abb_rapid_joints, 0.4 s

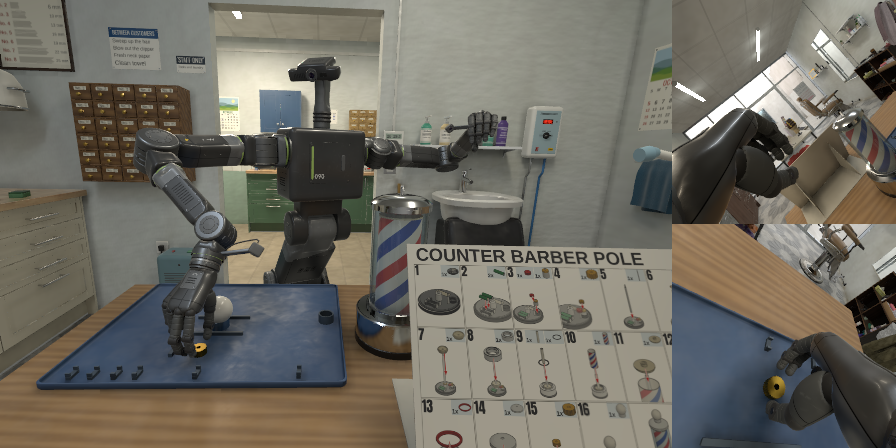R joints 93 69 -123 96 -138 53 -86, 477 -476 31, 0 0 -100, 77 -64 0, 42, tips 15 19 124, 23 75 125, 6 75 125, -10 40 66, -22 39 60. L joints 47 84 -23 113 134 -39 -41, 442 267 427, 48 -51 -71, -39 60 -69, 16, tips 15 -31 124, 21 -62 125, 4 -62 126, -12 -62 122, -28 -65 109. Torso joints 314. Base. Camera 1103 -502 397, -87 45 -22, 45 89 2
T_ROB_R: MoveAbsJ [92.7,69.0,-122.8,96.3,-138.1,52.6,-86.0], vmax, fine, tool0;
T_ROB_R: g_MoveTo 41.6;
T_ROB_R: Set_thumb [15.0,18.6,124.5];
T_ROB_R: Set_index [23.4,75.4,125.1];
T_ROB_R: Set_middle [6.3,75.1,125.1];
T_ROB_R: Set_ring [-9.6,40.0,66.3];
T_ROB_R: Set_little [-21.5,38.9,59.5];
T_ROB_L: MoveAbsJ [46.9,83.5,-22.6,112.5,133.8,-39.4,-41.2], vmax, fine, tool0;
T_ROB_L: g_MoveTo 15.8;
T_ROB_L: Set_thumb [15.2,-31.4,124.4];
T_ROB_L: Set_index [20.9,-62.0,125.4];
T_ROB_L: Set_middle [4.1,-62.3,125.7];
T_ROB_L: Set_ring [-12.4,-62.3,121.7];
T_ROB_L: Set_little [-27.7,-65.1,109.4];
Set_torso [314.0];
Set_base [0.0,0.0,0.0];

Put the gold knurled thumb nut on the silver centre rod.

T_ROB_R: MoveAbsJ [91.3,68.3,-122.9,95.3,-139.0,51.6,-84.8], vmax, fine, tool0;
T_ROB_R: g_MoveTo 40.8;
T_ROB_R: Set_thumb [15.0,20.5,124.5];
T_ROB_R: Set_index [23.8,75.3,125.2];
T_ROB_R: Set_middle [6.3,73.6,125.2];
T_ROB_R: Set_ring [-9.7,40.0,65.9];
T_ROB_R: Set_little [-21.8,38.8,59.7];
T_ROB_L: Set_index [20.9,-62.5,125.6];
T_ROB_L: Set_middle [4.1,-62.5,125.8];
T_ROB_L: Set_ring [-12.4,-62.2,121.8];
T_ROB_L: Set_little [-27.7,-65.4,109.5];
